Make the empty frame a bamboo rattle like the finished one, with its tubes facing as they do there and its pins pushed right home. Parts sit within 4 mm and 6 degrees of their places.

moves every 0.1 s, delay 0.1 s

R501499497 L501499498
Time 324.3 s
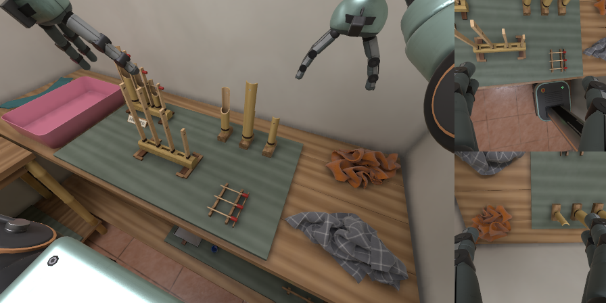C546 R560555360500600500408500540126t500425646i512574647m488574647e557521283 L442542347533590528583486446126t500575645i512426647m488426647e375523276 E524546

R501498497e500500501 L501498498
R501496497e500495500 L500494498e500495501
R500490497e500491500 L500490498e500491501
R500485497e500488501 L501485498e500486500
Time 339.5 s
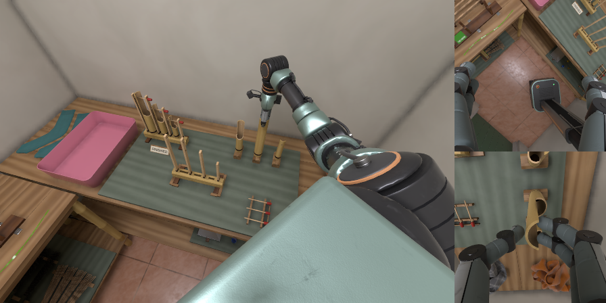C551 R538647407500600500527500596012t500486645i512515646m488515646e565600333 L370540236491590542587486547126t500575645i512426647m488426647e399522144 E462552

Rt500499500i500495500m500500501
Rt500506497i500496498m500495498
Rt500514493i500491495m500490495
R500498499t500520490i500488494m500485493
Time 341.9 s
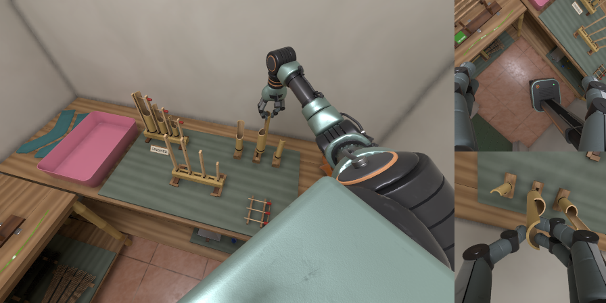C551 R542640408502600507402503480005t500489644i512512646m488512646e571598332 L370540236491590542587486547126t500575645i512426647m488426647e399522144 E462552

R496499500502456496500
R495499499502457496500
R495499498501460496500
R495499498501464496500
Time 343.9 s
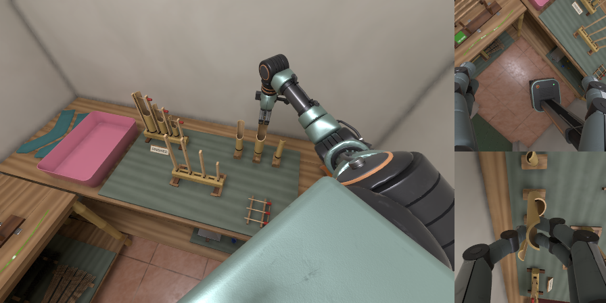C551 R537643406503599512478513403005t500489644i512512646m488512646e570601330 L370540236491590542587486547126t500575645i512426647m488426647e399522144 E462552

R504501515491500503500m500486494
R504502517491500502500
R505502517491500502500
R505503514493500502500
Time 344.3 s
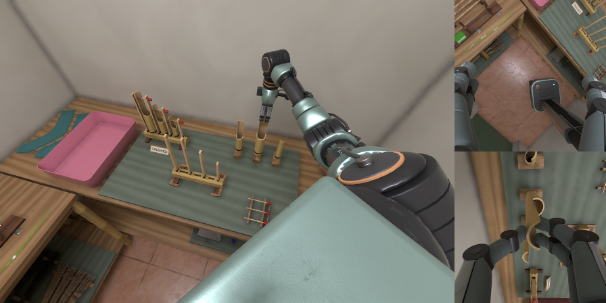C551 R539644412500600499478499402005t500489644i512512646m488512646e559595338 L370540236491590542587486547126t500575645i512426647m488426647e399522144 E462552

R503506508
R502509501501500500500
R501506498
hold
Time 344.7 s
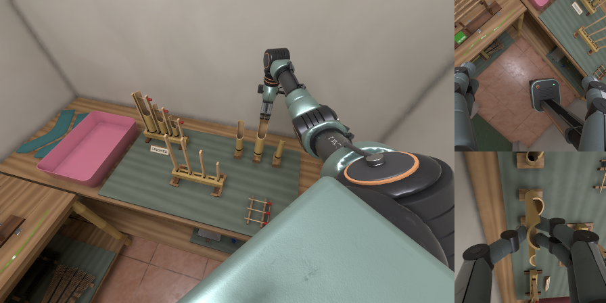C551 R540647415498600495478495403005t500489644i512512646m488512646e556593339 L370540236491590542587486547126t500575645i512426647m488426647e400522143 E462552

hold
hold
Rt500512495i500490497m500489496
Rt500504499i500497499m500496499
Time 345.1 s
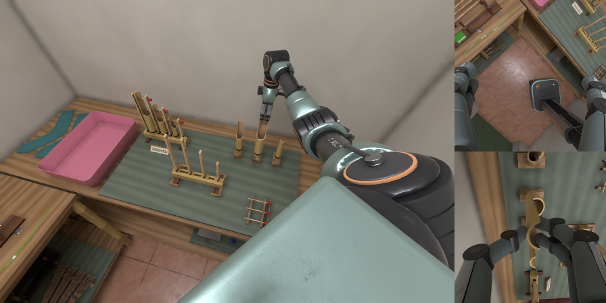C551 R540648415498600496478495403005t500489644i512512646m488512646e556593340 L370540236491590542587486547126t500575645i512426647m488426647e399522144 E462552

Rt500499500i500501500m500501500
R501497498501500499500t500498500i500502500m500502500
R501491497502500499500t500497499i500503499m500503499
R500485497504501499500t500496500i500504500m500504500
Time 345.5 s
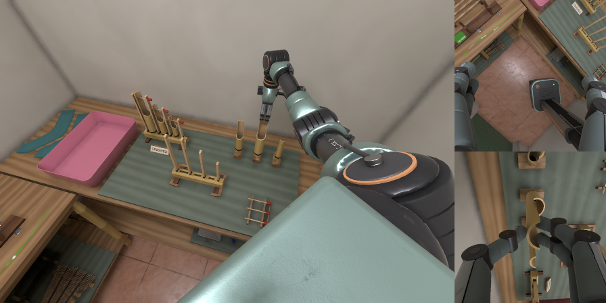C551 R540646415499600497478497402011t500487645i512514646m488515646e557594339 L370540236491590542587486547126t500575645i512426647m488426647e399522144 E462552

R500482496506506498500t500486500i500514500m500513500
R500483495508512498500t500478500i500521500m500521500
R498488493509521498500t500480500i500518500m500518500
R497494493510530497500t500488500i500511500m500511500
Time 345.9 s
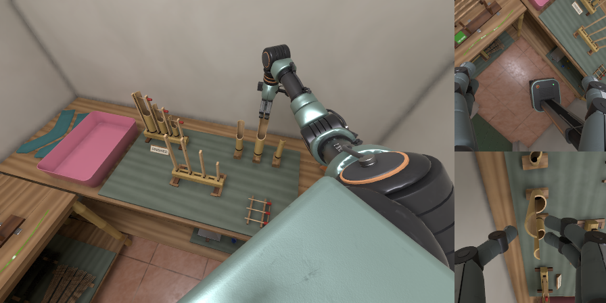C551 R539640414503600508462508408047t500468645i512532646m488532646e563597335 L370540236491590542587486547126t500575645i512426647m488426647e399522144 E462552

R496497492511540497500
R495498491513546498500
R495500489515547502500
R495502486517547505500
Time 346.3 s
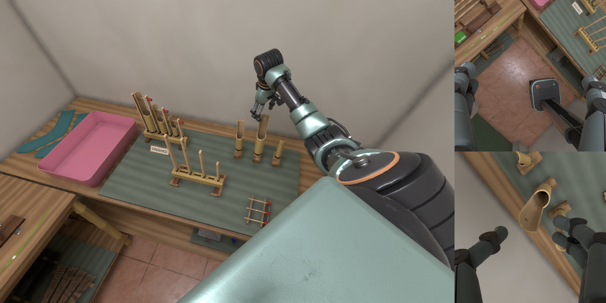C551 R537640411514597521416523450055t500463645i512536646m488535646e566603330 L370540236491590542587486547126t500575645i512426647m488426647e400522144 E462552

R495503484518546508500
R495504484518546510500
R495506484518545512500
R495508483518544515500
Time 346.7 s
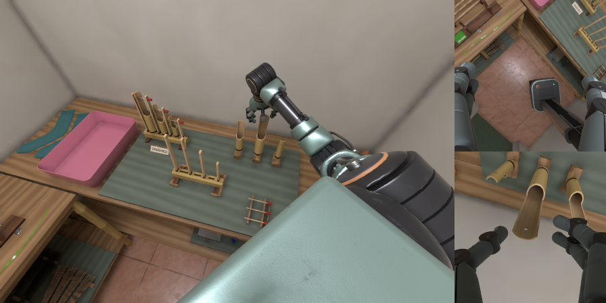C551 R535641405520591535403514518055t500463645i512536646m488535646e569609323 L370540236491590542587486547126t500575645i512426647m488426647e399522144 E462552

R496511481519543518500
R497512482519544521500
R498513483518543524500
R499514485517542526500
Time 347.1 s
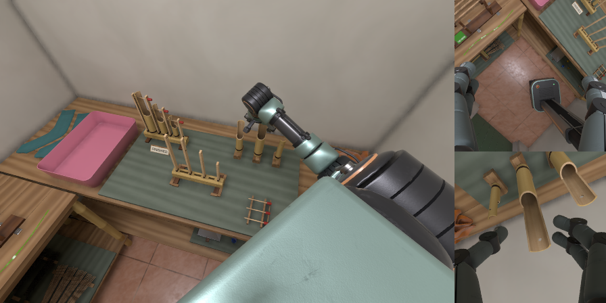C551 R533646398520586547433477570055t500463645i512536646m488535646e575613314 L370540236491590542587486547126t500575645i512426647m488426647e400522144 E462552

R501516486516542528500
R503516491514541530500
R504515495512540532500
R506515498511539534500
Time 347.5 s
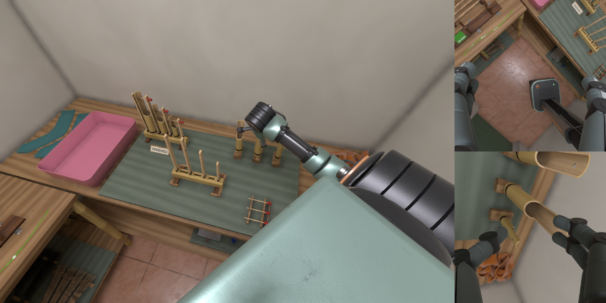C551 R533653394514583555499445584055t500463645i512536646m488535646e582614307 L370540236491590542587486547126t500575645i512426647m488426647e399522144 E462552

R507515501510538535500
R509514503508538536500
R510513507506538537500
R511512509503536536500
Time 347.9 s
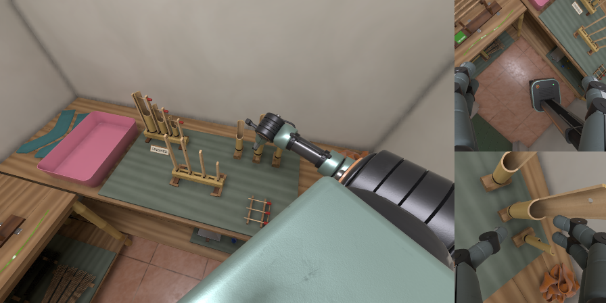C551 R536660396503580560567454558055t500463645i512536646m488535646e591608305 L370540236491590542587486547126t500575645i512426647m488426647e399522144 E462552

R510511510502531533500
R509509509501527528500
R507507506501521523500
R506504505501516517500
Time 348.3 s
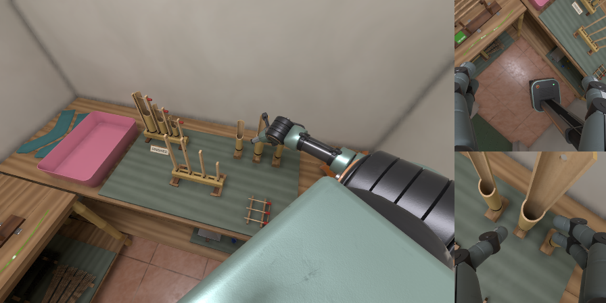C551 R539664400494578562596488524055t500463645i512536646m488535646e596603306 L370540237491590542587486547126t500575645i512426647m488426647e399522144 E462552

R504503502500510511500
R503501501500506507500
hold
hold
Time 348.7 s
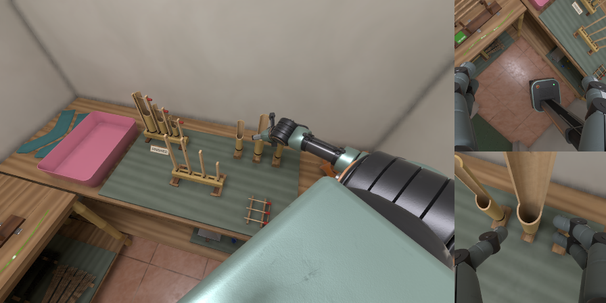C551 R540665401491578563599500514055t500463645i512536646m488535646e597602306 L370540237491590542587486547126t500575645i512426647m488426647e399522144 E462552

hold
R500502502t500501500i500499500m500499500
R499506506t500507500i500495500m500495500
R498512510t500503500i500498500m500498500
R498516513t500509499i500493499m500492499
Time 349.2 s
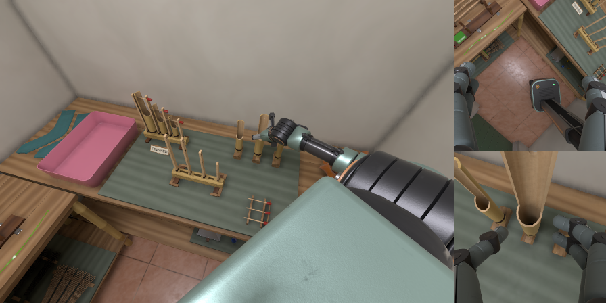C551 R540667403491578563599500514050t500466645i512534646m488533646e593606306 L370540237491590542587486547126t500575645i512426647m488426647e399522144 E462552

R498518514t500498500i500501500m500501500
R498517514
R498514511i500503501
R499509507
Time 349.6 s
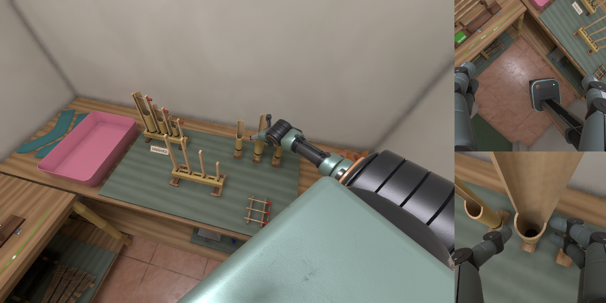C551 R539674409491578562599500514049t500467645i512533646m488533646e584613306 L370540237491590542587486547126t500575645i512426647m488426647e399522144 E462552

hold
R501500500
hold
hold
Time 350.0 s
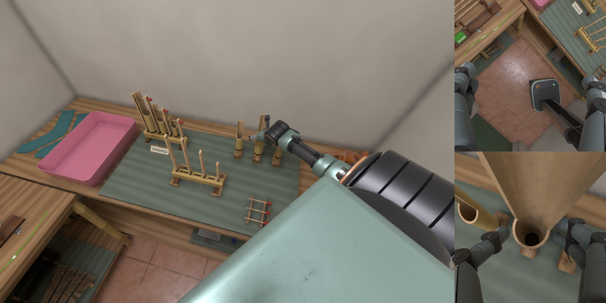C551 R539676411491578563599500514051t500466645i512534647m488533646e583613307 L370540236491590543587486547126t500575645i512426647m488426647e399522144 E462552

Rt500504500i500496500m500496500
Ri500495500m500495500
Rt500504500i500495500
Rt500504500i500495500m500495500
Rt500504500i500495500m500495500
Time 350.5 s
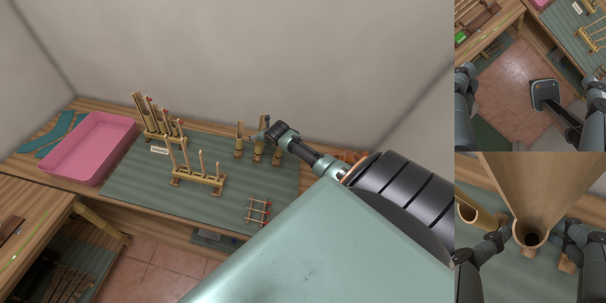C551 R539676411491578563599500514042t500470645i512529647m488529646e583613307 L370540236491590542587486547126t500575645i512426647m488426647e399522144 E462552

Rt500504500i500495500m500495500
Rt500504500i500495500m500495500
Rt500501500i500499500m500499500
Rt500505499i500497499m500498499
Ri500496499m500497499
R500498499t500507499i500495499m500496499
R500493499
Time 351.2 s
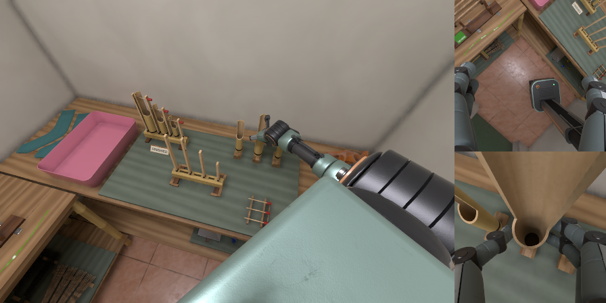C551 R539676410491578563599500514036t500472645i512526647m488526646e583613307 L370540236491590542587486547126t500575645i512426647m488426647e399522144 E462552

R500486499500499500500
R498479498500498499500m500495499
R492475496499496496500
R479474491498491491500
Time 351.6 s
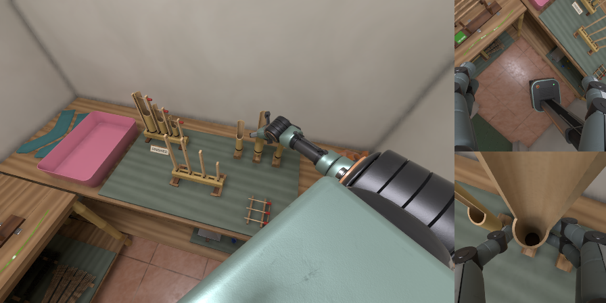C551 R537669410491578562598497517036t500473646i512526647m488525646e586610308 L370540236491590542587486547126t500575645i512426647m488426647e399522144 E462552

R467477487497485487500
R457478486495480487500
R452478487494476490500
R450479489493473494500
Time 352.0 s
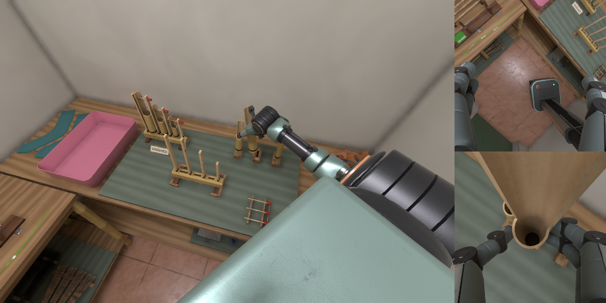C551 R520659404489583554588483544036t500473646i512526647m488525646e576615310 L370540237491590542587486547126t500575645i512426647m488426647e400521144 E462552

R452482491493472497500
R452482493493471500500
R452483495494472502500
R451484496495472505500
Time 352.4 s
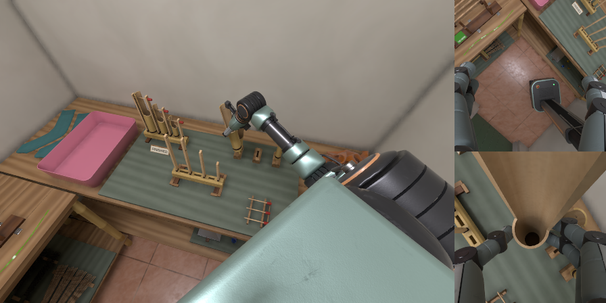C551 R499652401472588538563487576036t500473646i512526647m488525646e562617316 L370540236491590542587486547126t500575645i512426647m488426647e399522144 E462552

R451484497495472506500
R451484498496472507500
R451484498497472508500
R451485498498473510500
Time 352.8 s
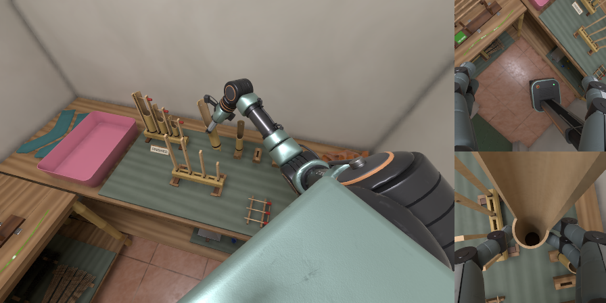C551 R478646400452586517528497596036t500473646i512526647m488525646e546614323 L370540236491590542587486547126t500575645i512426647m488426647e400522144 E462552

R453484498499473511500
R459486498500476510500
R465488499500481509500
R476492499500486507500
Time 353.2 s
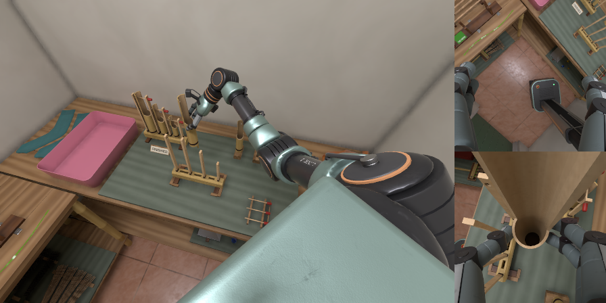C551 R459641399438578496494500600036t500473646i512526647m488525646e532605330 L370540236491590542587486547126t500575645i512426647m488426647e400522144 E462552

R485494499500491504500
R495496499500496502500
hold
R502499499
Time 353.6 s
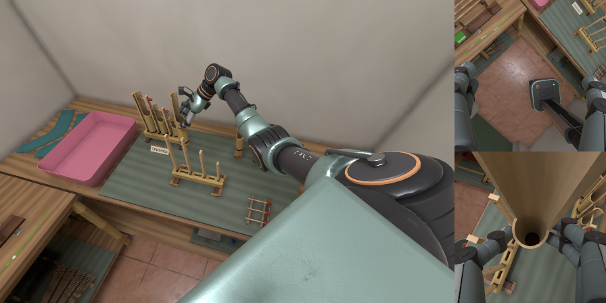C551 R454639398435576491486500599036t500473646i512526647m488525646e528602333 L370540236491590542587486547126t500575645i512426647m488426647e400522144 E462552

hold
R501500499
R500500494
R498501488500500499500
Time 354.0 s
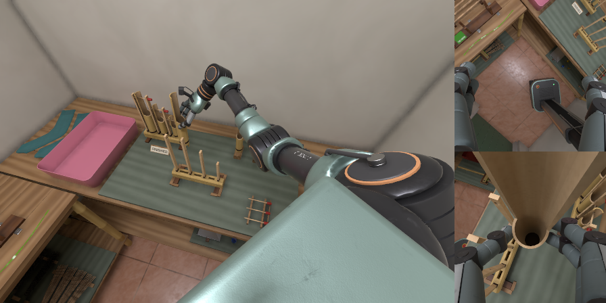C551 R454640398435576491486500599036t500473646i512526647m488525646e528603332 L370540236491590542587486547126t500575645i512426647m488426647e400522144 E462552

R496502479501500498500
R494502472501500497500
R494502468500500498500
R493503470
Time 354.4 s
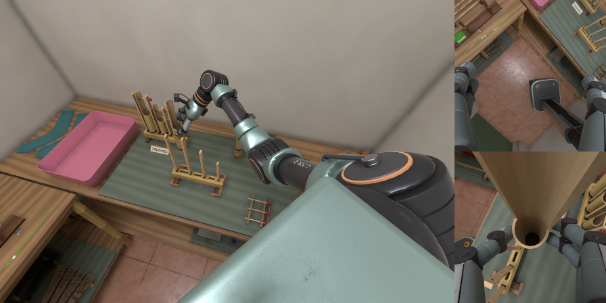C551 R452641387438578491486500599036t500473646i512526647m488525646e529610325 L370540236491590542587486547126t500575645i512426647m488426647e400522144 E462552

R496513478
R498523487
R500530495
R501532499
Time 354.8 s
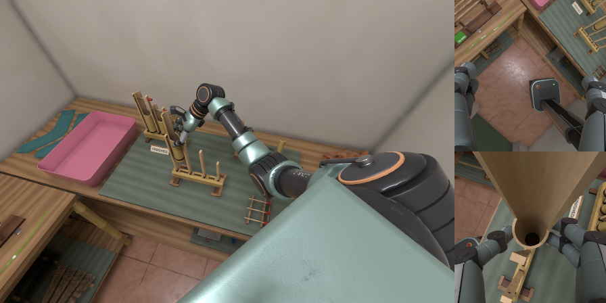C551 R450650381438578491486500599036t500473646i512526647m488525646e529615320 L370540236491590543587486547126t500575645i512426647m488426647e400522144 E462552

R501531500
R501530500t500506498m500496500
R502526499
R502521499
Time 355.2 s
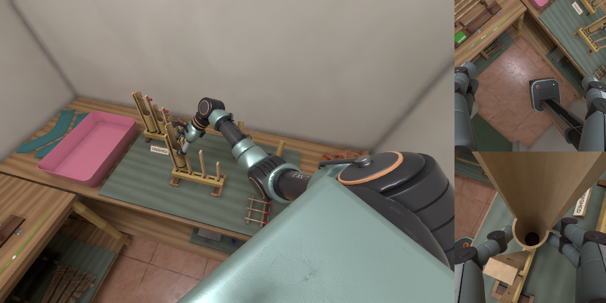C551 R450663381438578491486500599036t500473646i512526647m488526647e528616318 L370540236491590542587486547126t500575645i512426647m488426647e400522144 E462552

R502515499
R501510500
R501509500
R501509500
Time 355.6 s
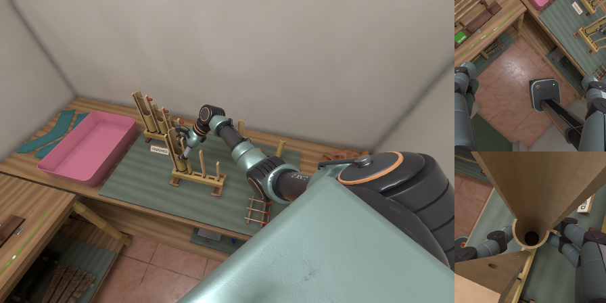C551 R450668381438578491486500599036t500473645i512526647m488526647e528616319 L370540236491590543587486547126t500575645i512426647m488426647e400522144 E462552

R502513499
R501512500
R501508500
hold
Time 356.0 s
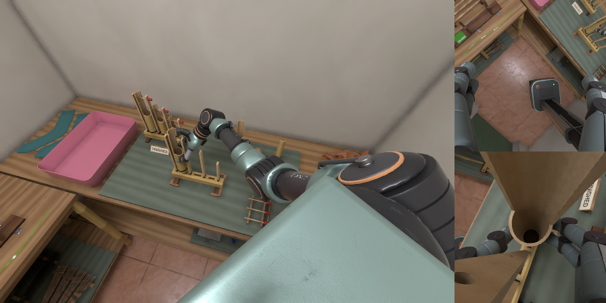C551 R450672381438578491486500599034t500474645i512526647m488524647e527615319 L370540236491590543587486547126t500575645i512426647m488426647e400522144 E462552

hold
R501499499
R501497499500500499500
R501497499501500499500
R502497499502499499500
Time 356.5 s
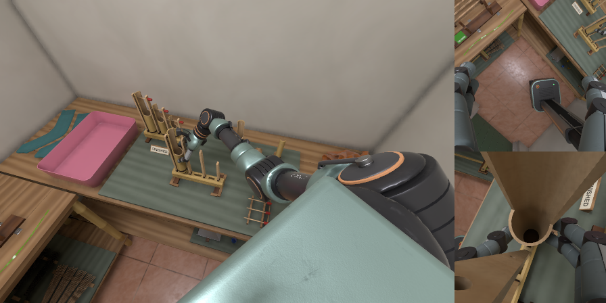C551 R450672381439578492486499599035t500473645i512526647m488524647e527615318 L370540236491590542587486547126t500575645i512426647m488426647e400522144 E462552

hold
hold
hold
hold
